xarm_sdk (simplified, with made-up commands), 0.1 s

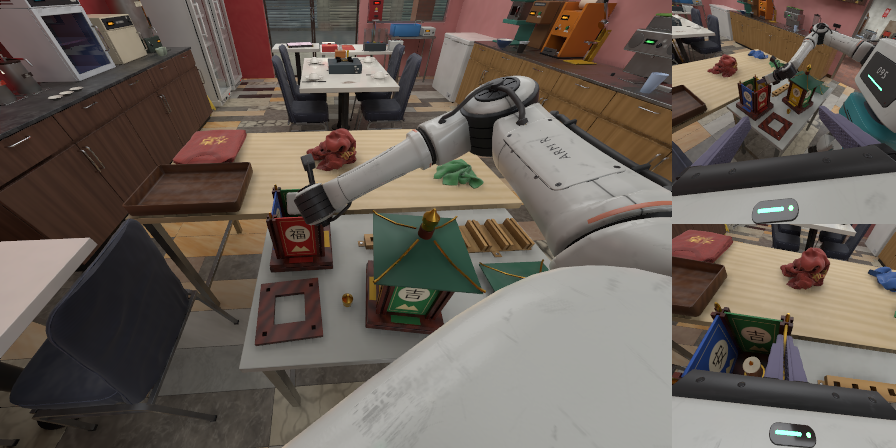R 610 -275 178, 70 -37 -61, -47 -88 0, 4. L 415 236 436, 5 -90 -44, -94 -20 29, 128. Base. Head -32 45. Camera 139 -43 607, 60 -37 -71, -53 -85 0
right.set_servo_cartesian([609.5, -275.3, 178.2, -179.8, -52.1, -28.0])
right.set_gripper_position(25)
left.set_servo_cartesian([414.7, 236.2, 435.7, 146.4, -58.4, -48.6])
left.set_gripper_position(850)
base.move(0.0, 0.0, 0.0)
head.move(-31.9, 45.1)

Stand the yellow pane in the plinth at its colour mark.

right.set_gripper_position(184)
base.move(0.1, 0.0, 0.0)
head.move(-31.7, 45.1)
